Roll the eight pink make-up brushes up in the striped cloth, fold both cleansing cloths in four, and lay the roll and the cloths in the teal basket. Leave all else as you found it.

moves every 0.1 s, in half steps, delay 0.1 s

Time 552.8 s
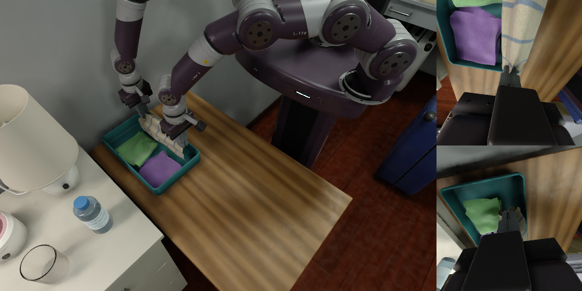C553 R429673415500600501568499573004e463556426 L467674380500600500567500574003e520570382

hold
hold
hold
hold
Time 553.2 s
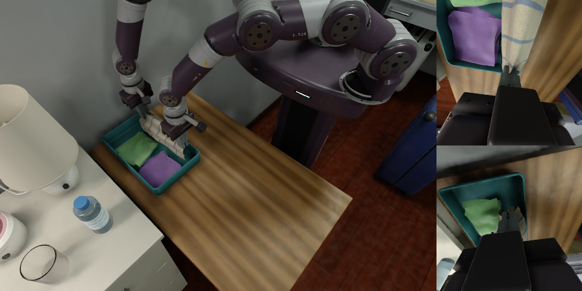C553 R429673415500600501568500573004e463556426 L467674381500600500567500574003e520570382

hold
R502500501 L504500500
R504504502 L504506500
R504512502498500499500 L504512500500502500500
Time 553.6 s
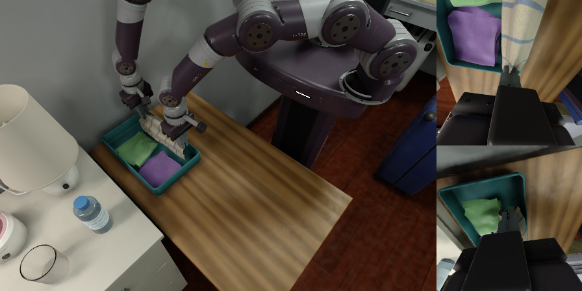C553 R429674415500600501568500573004e463556426 L467675381500600500567500574003e520571382

R504516502 L504516502
R501518498 L501518498
R498516495 L498516495
R494514490 L496514491
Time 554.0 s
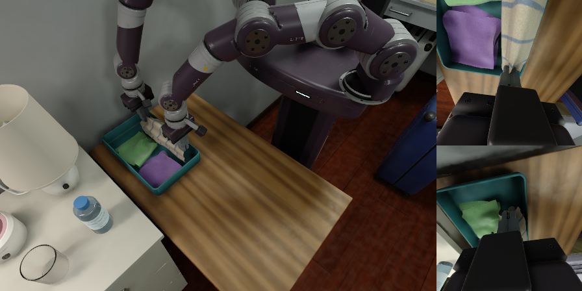C553 R429678415501600500568500573004e461560425 L467679380500600500568500573003e519575382

R492512489 L493512487
R492512489 L495514488
R494514490499500502500 L494514490
R496514491 L494514490
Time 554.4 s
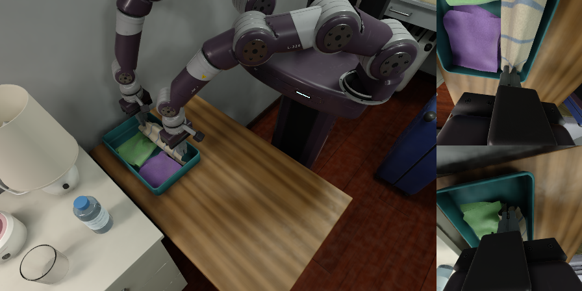C553 R427681412500600500568500573004e460564424 L465682378500600500568500573003e518579381

R496514491 L496514491
R496510494 L498512495
R497506496 L499506497
L501502498
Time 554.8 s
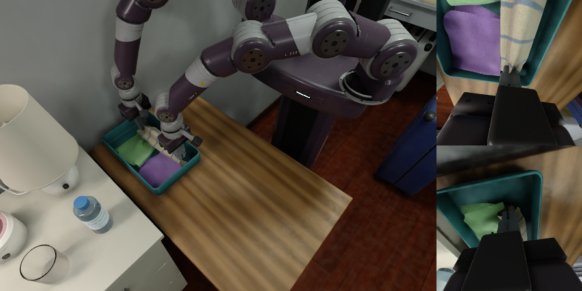C553 R425684411500600500568500573004e459567423 L464685376500600500568500573003e517583380

hold
hold
hold
hold
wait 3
